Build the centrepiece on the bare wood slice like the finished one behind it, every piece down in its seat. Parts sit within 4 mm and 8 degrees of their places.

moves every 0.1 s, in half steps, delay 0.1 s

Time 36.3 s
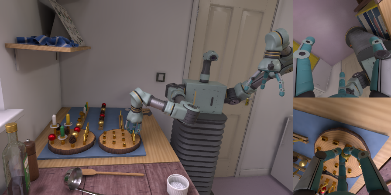C516 R491620489493596526488525404007t500490646i511506647m491506647e563580470 L648539465500600500400500501142t500582647i571459647m429459647e698507507

Rt500491500i507504500m492505500
R499496502
R500486500
R502472496
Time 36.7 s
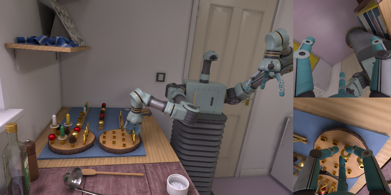C516 R491621489493596525488525404023t500481646i517510646m483510646e563580470 L648539465500600500400500501142t500582647i571459647m429459647e698507507

R504450491m499500500
R507432485
R507432485
R505444489
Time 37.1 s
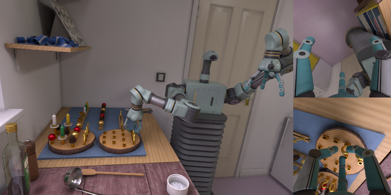C516 R492615488493596525488524404026t500480646i518511646m482511647e563575470 L648539465500600500400500501142t500582647i571459647m429459647e698507507

R502464495
hold
hold
hold
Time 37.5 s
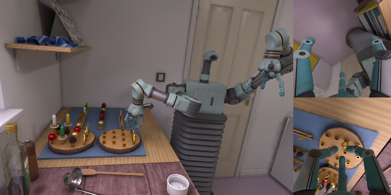C516 R492608486493596525488525404026t500480646i518511646m482510647e564569470 L648539465500600500400500501142t500582647i571459647m429459647e698507507

hold
R499488508i499500500m501499500
R494478519t500504498i493496497m507496497
R483468547496496498500t500502500i498499500m503499500
R474462578495494496500t500503499i496497498m505497498
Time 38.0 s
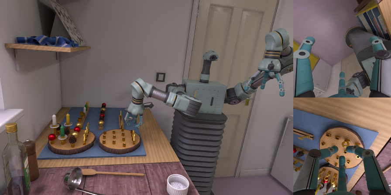C516 R492607487493596525488525404023t500480646i517510646m484509646e564568470 L648539465500600500400500501142t500582647i571459647m429459647e698507507

R464464606494490495500t500509497i489493494m512493494
R457468625492490494500t500499500i500499500m501499500
R452476636492488494500t500504498i494496497m506496497
R452482643492488494500t500496503i506504504m493504504e400432513
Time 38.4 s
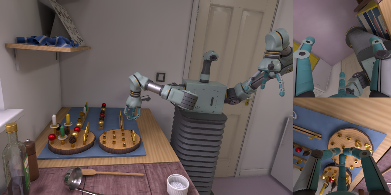C516 R487601500494597522493521403006t500487644i509505642m492504642e556559470 L648539465500600500400500501142t500582647i571459647m429459647e698507507

R451488645491488496500t500502500i498499500m502499500e390432521
R453492645491488496500t500507497i491495495m509495495e381430530
R453496645491488496500t500498501i504502502m496503502
R453498645491488496500
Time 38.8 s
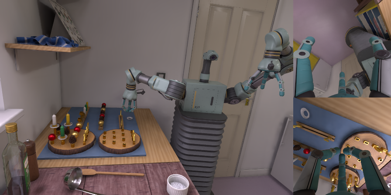C516 R480599523496599516500516401004t500488644i508504643m493504643e539548474 L648539465500600500400500501142t500582647i571459647m429459647e698506507

R451502645491488496500i507505504m492505504
R451504645491488496500
R452508643491488496500
R454510644493486497500
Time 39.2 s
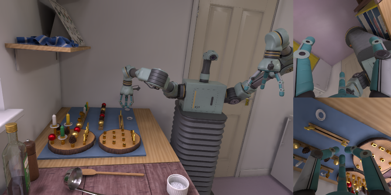C516 R473600545497599510507510401017t500483646i514508646m486508646e516537485 L648539465500600500400500501142t500582647i571459647m429459647e698507507

R454516644493488497500
R454522642493488497500
R456530638490488498500
R460538629492488499500
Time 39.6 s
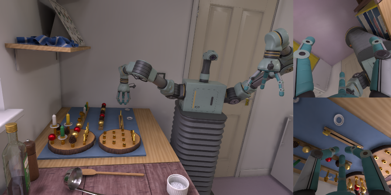C516 R465602567499600505514505401018t500483646i514508646m486508647e495530503 L648539465500600500400500501142t500582647i571459647m429459647e698507507

R471550601494492499500e422510601
R480558570496494498500
R490554537
R497546516
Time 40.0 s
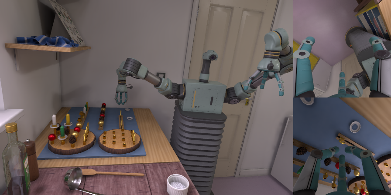C516 R460609585500600500519500402018t500483646i514508646m486508647e481531522 L648539465500600500400500501142t500582647i571459647m429459647e698507507

R499532506
R503522503
R501512503
R503506503
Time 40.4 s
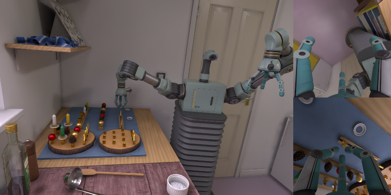C516 R459616587501600500520500402018t500483646i514508646m486508647e478534524 L648539465500600500400500501142t500582647i571459647m429459647e698507507

R501502503
hold
hold
hold
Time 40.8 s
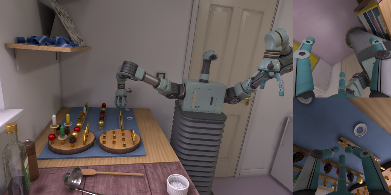C516 R459617587500600500520500402018t500483646i514508646m486508647e478535524 L648539465500600500400500501142t500582647i571459647m429459647e698507507

hold
R504498502
hold
R505496502
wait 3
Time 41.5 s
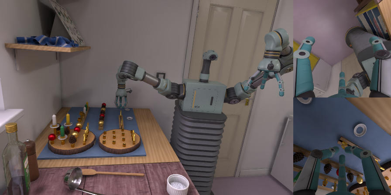C516 R459617587500600500520500402018t500483646i514508646m486508647e478535524 L648539465500600500400500501142t500582647i571459647m429459647e698507507

hold
R502506501499500502500
R504516502
R504532502
R504542502
R503542503
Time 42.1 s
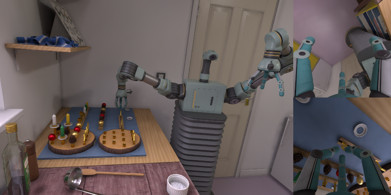C516 R460619587500600500520500402018t500483646i514508646m486508647e478535524 L648539465500600500400500501142t500582647i571459647m429459647e698507507

R502534501
R503520503
hold
hold
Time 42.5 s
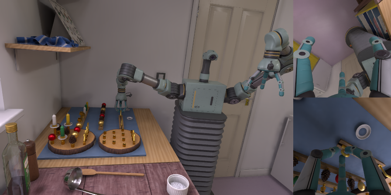C516 R460626587500600500520500402018t500483646i514508646m486508647e476538525 L648539465500600500400500501142t500582647i571459647m429459647e698507507

hold
R502498501
hold
Rt500503500i497498500m504498500
Rt500504500i496498500
Rt500504500i496498500m504497500
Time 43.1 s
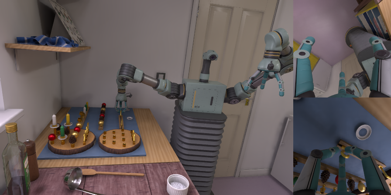C516 R460626587500600500520500402017t500483646i514508646m486508647e476539525 L648539465500600500400500501142t500582647i571459647m429459647e698507507

Rt500504500i496498500m505497500
Rt500504500i496498500
Rt500504500i496497500m505497500
Rt500503499i496497498m505497497
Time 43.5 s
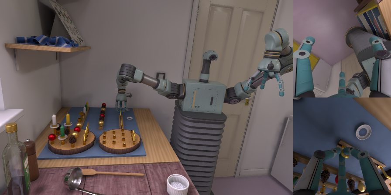C516 R460626587500600500520500402007t500488646i510506647m491505647e476539525 L648539465500600500400500501142t500582647i571459647m429459647e698507507

Rt500509494i487492491m514492490
Rt500516490i479488484m522488483
Rt500518489i477488482m523487482
R501496503i478488484
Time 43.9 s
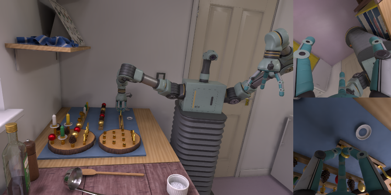C516 R460626586500600500520500402003t500490646i508504646m493504646e476539525 L648539465500600500400500501142t500582647i571459647m429459647e698507507

R501488503m522488484
R501476503
R503458499
R506444492
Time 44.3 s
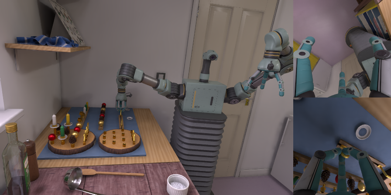C516 R460625587500600500520500402002t500490646i508504646m493503646e476538525 L648539465500600500400500501142t500582647i571459647m429459647e698507507

R515434467497500501500
R528428438
R539432408496500498500t500512494i484492490m516492490
R545436389495502498500i485492490
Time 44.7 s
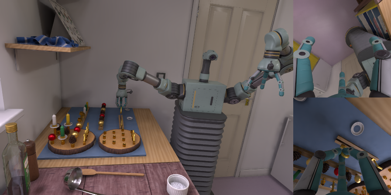C516 R461616582499600499520500402002t500490645i508504646m493503646e481533520 L648539465500600500400500501142t500582647i571459647m429459647e698507507

R549446375495502498500
R551452371492502499500t500513493i483491489m517491489
R552460368t500513492i482490487m518490487
R552464368493500497500t500514492i481490487m519490487
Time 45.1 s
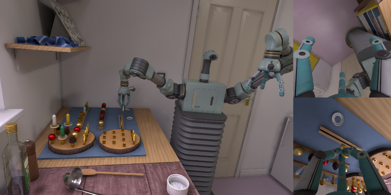C516 R468607563500600497519497402003t500490646i508505646m493504646e496527505 L648539465500600500400500501142t500582647i571459647m429459647e698507507

R553468366t500515491i480489486m520489486
R553470366493500497500t500517490i478488484m522488484e632500425
R556474365e635508433
R554478364492502499500
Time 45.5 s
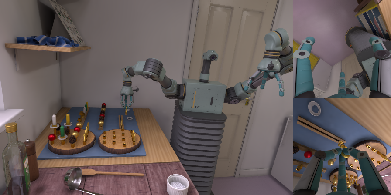C516 R475602542501600494519494402002t500490645i508505646m493504646e515527491 L648539465500600500400500501142t500582647i571459647m429459647e698506507

R554484364
R554490364492502499500
R551500370
R547510379492500499500
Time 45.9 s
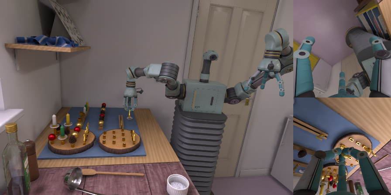C516 R483599519501600491518491402002t500490645i508505646m493504646e535530481 L648539465500600500400500501142t500582647i571459647m429459647e698506507

R536526409
R525540439
R514544469
R506542487
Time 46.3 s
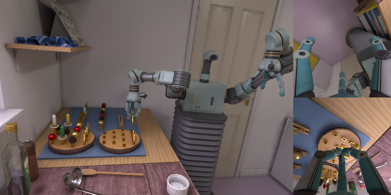C516 R489603503501599488518488402002t500490645i508505646m493504646e548538476 L648539465500600500400500501142t500582647i571459647m429459647e698506507

R501532498
R499522502
R501514503
R501506503
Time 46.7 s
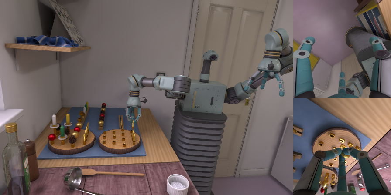C516 R489609501502599488517488402002t500490645i508505646m493504646e549543474 L648539465500600500400500501142t500582647i571459647m429459647e698506507

R501502503
hold
hold
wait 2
R501506503
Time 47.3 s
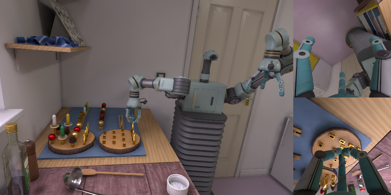C516 R489610501502599488518488402002t500490645i508505646m493504646e548544474 L648539465500600500400500501142t500582647i571459647m429459647e698506507

R501516503
R499528502500498500500e501522492
R500534500
R500532500
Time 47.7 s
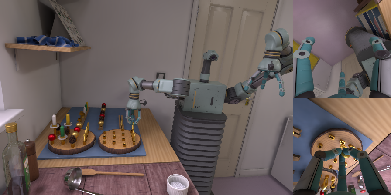C516 R489613501502599488518488402002t500490645i508505646m493504646e548546473 L648539465500600500400500501142t500582647i571459647m429459647e698506507

R499526502
R501516503
hold
hold
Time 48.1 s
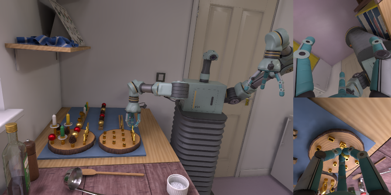C516 R489617500502599488518488402002t500490645i508505646m493504646e547550472 L648539465500600500400500501142t500582647i571459647m429459647e698506507

hold
R501504503t500513493i483490488m517491488
R501508503t500504498i494496497m506497497
R501510503t500499500i501500500m499500500
R499508502t500498500i502501500m498501500
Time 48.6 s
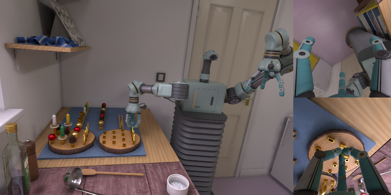C516 R489619500502599488518488402004t500490646i509505646m492504646e547551472 L648539465500600500400500501142t500582647i571459647m429459647e698506507

Rt500497500i502502500m498501500
Rt500496499i503502499m497502499
R500490504t500497500
R499476506i503502500m496503500
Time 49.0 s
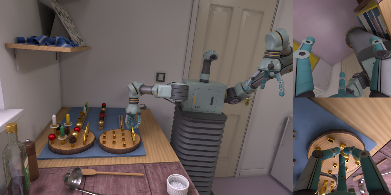C516 R489620500502599488518488402011t500486645i512507646m489506646e547552472 L648539465500600500400500501142t500582647i571459647m429459647e698506507

R499454508t500499501
R496436514t500499501
R487428534496500500500
R475430557494500499500t500499500
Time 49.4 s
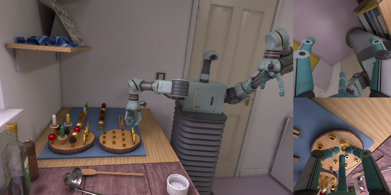C516 R489613501502599488518488402016t500484646i514508646m486508646e547547473 L648539465500600500400500501142t500582647i571459647m429459647e698506507

R458440584490500498500
R448454602490500498500m499500500
R441470614488500497500
R438484619488502497500
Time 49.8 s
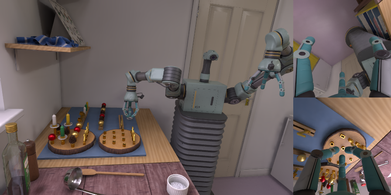C516 R483604514502598483518482403017t500483646i514508646m486508646e536533479 L648539465500600500400500501142t500582647i571459647m429459647e699506507

R437496621486502496500e359444591
R439508622486502496500e360458598
R442524615488500497500e368476599
R449538604490500498500
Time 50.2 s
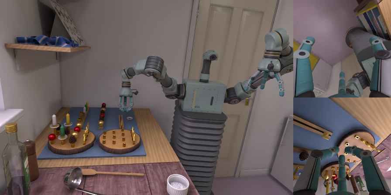C516 R473603532504597475517475405017t500483646i514508646m485508646e514523494 L648539465500600500400500501142t500582647i571459647m429459647e698506507

R463552578494500499500
R478560549496502500500
R491554525
R498544510
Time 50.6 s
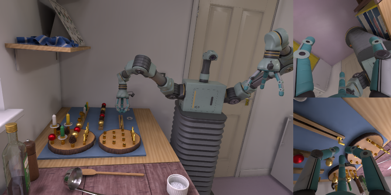C516 R467612544505596471517471406017t500483646i514508646m485508646e497524507 L648539465500600500400500501142t500582647i571459647m429459647e698507507

R502528505
R503518503
R501510503
R501506503
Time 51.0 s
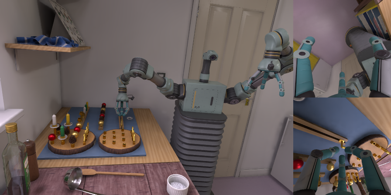C516 R467617545505596471516471406017t500483646i514508646m485508646e493528508 L648539465500600500400500501142t500582647i571459647m429459647e698507507

hold
R502500501
hold
hold
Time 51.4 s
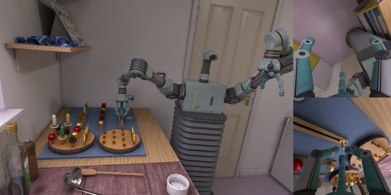C516 R467618545505596471516471406017t500483646i514508646m485508646e492529507 L648539465500600500400500501142t500582647i571459647m429459647e698507507

hold
R502504501
R503512499
R505526494
R505540489
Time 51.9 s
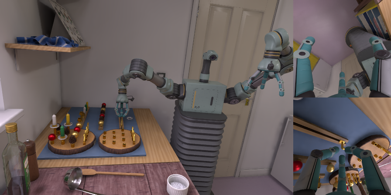C516 R467619544505596471516471406017t500483646i514508646m485508646e492530507 L648539465500600500400500501142t500582647i571459647m429459647e698507507

R506546487
R506548487
R505538489
R503528493
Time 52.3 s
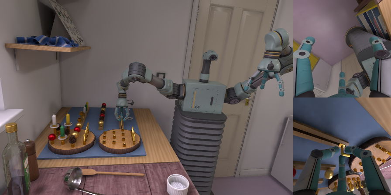C516 R468627542505596471516471406017t500483646i514508646m485508646e491534505 L648539465500600500400500501142t500582647i571459647m429459647e698507507

R503514497
hold
hold
hold
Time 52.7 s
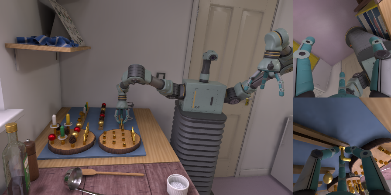C516 R468630541505596471516471406017t500483646i514508646m485508646e490537504 L648539465500600500400500501142t500582647i571459647m429459647e698507507

Rt500504500i498498500m503499500
Ri497498500m504498500
Rt500504500
Rt500504500i497498500m504498500
Rt500504500i497498500m504498500
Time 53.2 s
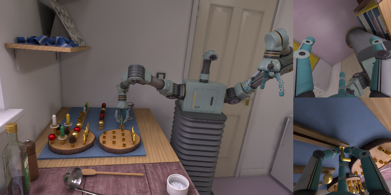C516 R468630541505596471516471406011t500487646i512507646m488507646e490537504 L648539465500600500400500501142t500582647i571459647m429459647e698507507

Rt500504500i497498500m504498500
Rt500501500i500501500m504498500
Rt500504498i495497497m505497497
Rt500511494i486492491m513492491
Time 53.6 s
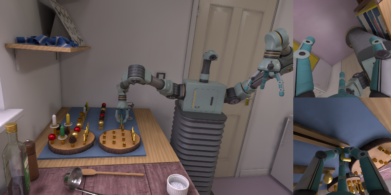C516 R468630541505596471516471406006t500490647i510506647m491505647e490537504 L648539465500600500400500501142t500582647i571459647m429459647e698507507

Rt500513492i483490489m516490488
hold
R501488503m515492490
R501476503t500512493i483490489
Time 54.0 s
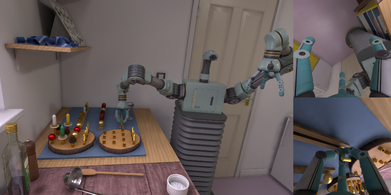C516 R468630541505596471516471406002t500491646i509505646m493504646e490537504 L648539465500600500400500501142t500582647i571459647m429459647e698507507

R502458501m516491489
R506442496
R517422481t500513492i482490488m517491488
R530408461
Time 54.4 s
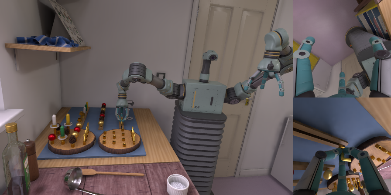C516 R468625541505596471516471406002t500491646i509505646m493504646e492534504 L648539465500600500400500501142t500582647i571459647m429459647e698507507

R546404437498500499500t500514492i481489487
R557410420m518490487
R567422407
R573438401498498499500t500515492i480488486m519490487e641474440
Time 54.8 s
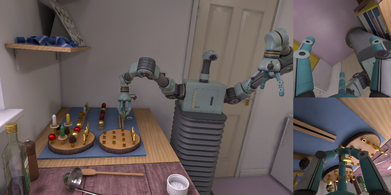C516 R473611533505596471516471406002t500492645i509505646m493504646e506525498 L648539465500600500400500501142t500582647i571459647m429459647e698507507

R573460401t500515491m519489486e635492442
R567484409i479488485
R550514432t500516491m520489486
R532538457m520489485
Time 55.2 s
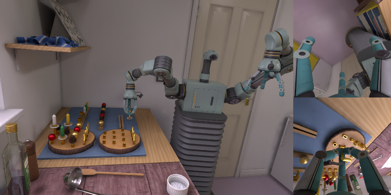C516 R484604517505595471517470406002t500492645i509505646m493504646e527522488 L648539465500600500400500501142t500582647i571459647m429459647e698506507

R516548479t500516490i478487484m521489485
R508544492t500517490
R503532499498500499500
R501520503
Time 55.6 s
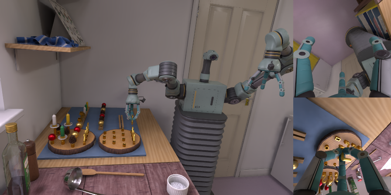C516 R488610511505595470517470406002t500492646i509505646m493504646e531529483 L648539465500600500400500501142t500582647i571459647m429459647e698506507

R501512503
R501506503
hold
R501500503
